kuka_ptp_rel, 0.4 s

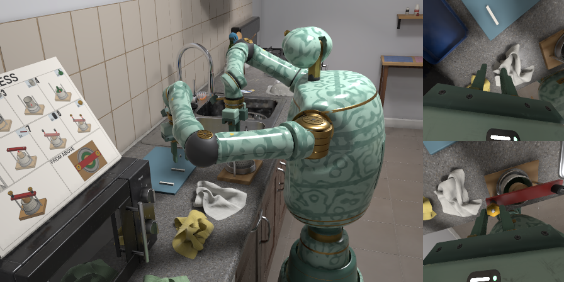R joints 125 10 -97 113 142 -93 136, 330 19 169, -1 1 -100, -16 -99 -1, 27. L joints 102 40 -80 103 140 -126 56, 476 176 159, 1 0 -100, -80 -60 -1, 30. Torso joints 318. Base. Camera 59 1314 726, 24 -89 -39, -97 -25 -4

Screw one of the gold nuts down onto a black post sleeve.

R: PTP_REL {A1 7.69, A2 -1.73, A3 -7.07, A4 -0.40, A5 2.38, A6 9.28, A7 23.88}
R: GRIP(23.0)
L: PTP_REL {A1 0.00, A2 -0.08, A3 -0.01, A4 -0.09, A5 0.00, A6 -0.02, A7 -0.01}
